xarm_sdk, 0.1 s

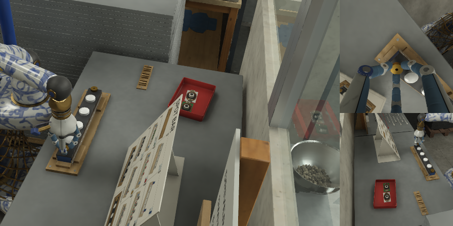R 323 -394 78, 0 0 -100, -17 99 0, 22, tips 0 -18 146, 17 10 146, -16 9 147. Base. Camera 653 -1353 1110, 0 76 -65, 99 8 10
arm.set_servo_cartesian([322.7, -394.4, 78.4, -179.9, 0.1, -170.1])
arm.set_gripper_position(129)
arm.move_thumb(0.0, -17.9, 146.4)
arm.move_index(17.3, 9.8, 146.2)
arm.move_middle(-16.2, 9.1, 146.6)
base.move(0.0, 0.0, 0.0)

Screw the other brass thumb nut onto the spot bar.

arm.set_servo_cartesian([322.7, -394.6, 74.0, -179.9, 0.1, -170.1])
arm.set_gripper_position(39)
arm.move_thumb(0.0, -8.8, 142.4)
arm.move_index(6.3, 3.5, 141.1)
arm.move_middle(-5.8, 2.1, 141.3)
base.move(-0.1, -0.1, 0.0)
